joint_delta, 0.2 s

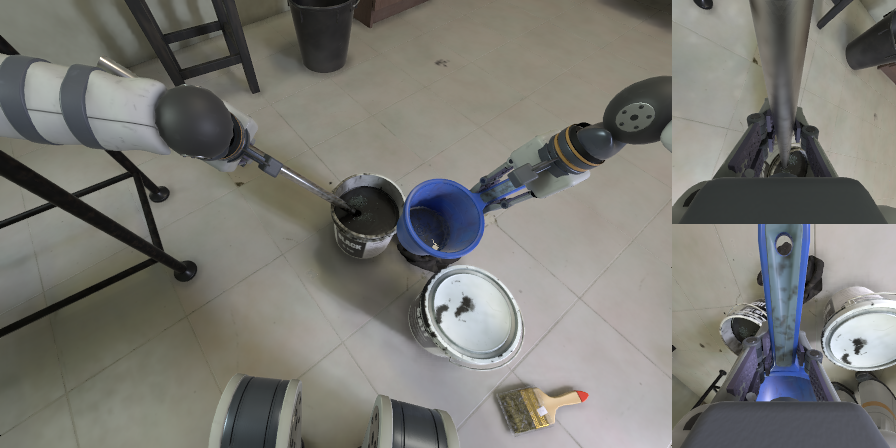R joints 126 54 85 93 -87 -62 91, 554 -229 323, 9 28 -96, -80 -55 -23, 27. L joints 136 49 71 123 -141 -82 154, 562 232 376, 58 23 -78, 78 -41 47, 20. Torso joints 33. Camera 243 10 745, 45 7 -89, 15 -99 0

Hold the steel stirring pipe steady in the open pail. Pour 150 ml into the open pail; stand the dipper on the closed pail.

R515578478566514459492473 L500501501501500500500480
